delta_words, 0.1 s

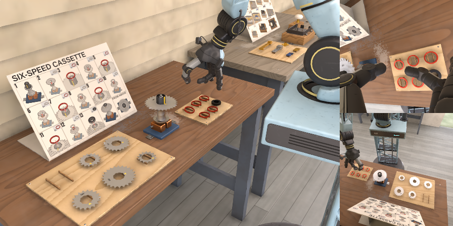R 94 575 1254, -46 88 6, 75 36 55, 40, tips 0 -35 164, 30 122 159, 0 28 158, -30 122 159. Camera 693, 0 50 87, 100 0 0

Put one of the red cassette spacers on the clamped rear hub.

R right 11 down 16 away 15 tipnear 2 cw 4 tipright 2 open 8t500498495i500504498m500506503r500504498
